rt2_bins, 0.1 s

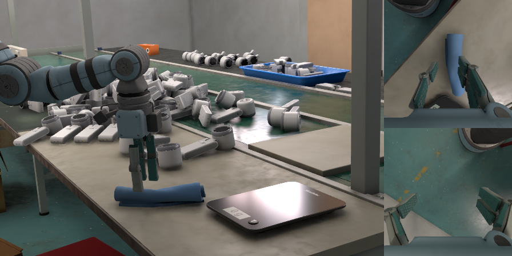R 429 -355 865, 0 0 -100, 0 100 0, 120. L 474 270 813, -1 7 -100, -5 100 7, 46. Camera 908 -738 1163, -30 93 -23, 95 29 -6

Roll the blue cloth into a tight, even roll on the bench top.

0 128 128 128 128 128 128 0 126 133 128 114 126 130 145
